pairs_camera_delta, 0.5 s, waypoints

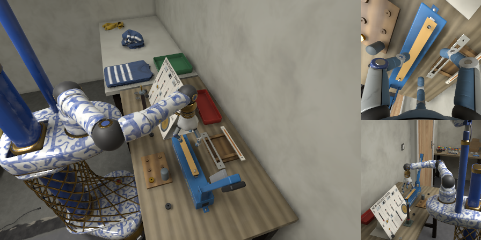R 36 84 976, 3 72 69, 96 -22 19, 76, tips 0 -34 147, 45 26 147, -45 26 146. Base. Camera 1642, -2 -72 -69

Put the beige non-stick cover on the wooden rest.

position x=-6 y=+45 z=+3 rotation rx=-0.5 ry=-0.4 rz=-0.3 grip=-1 thumb thumb_x=+0 thumb_y=+0 thumb_z=+0 index index_x=+0 index_y=+0 index_z=+0 middle middle_x=+0 middle_y=+0 middle_z=+0 | base forward=+0 left=+0 turn_left=+0.0
